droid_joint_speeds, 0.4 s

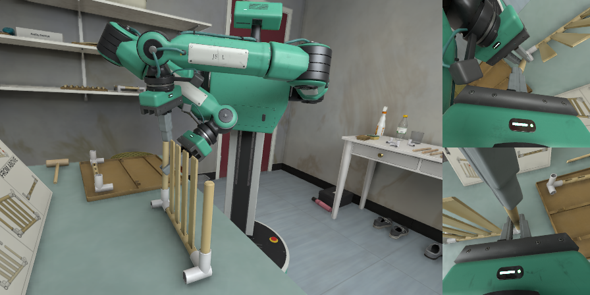R joints 102 19 -122 114 -118 104 -32, 557 -169 110, 48 -62 -62, -79 -62 1, 15. L joints 96 -9 -91 62 108 -97 152, 553 -170 197, -22 4 -97, 96 -17 -22, 0. Torso joints 554. Base. Camera 1106 66 327, -96 -16 -25, -18 98 7

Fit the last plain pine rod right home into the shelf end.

[-0.01, -0.01, -0.01, -0.01, -0.01, 0.02, 0.01, 0.94, 0.00, 0.00, -0.05, 0.00, 0.03, 0.04, -0.01, 0.99, -0.006, 0.000, 0.000, 0.000]
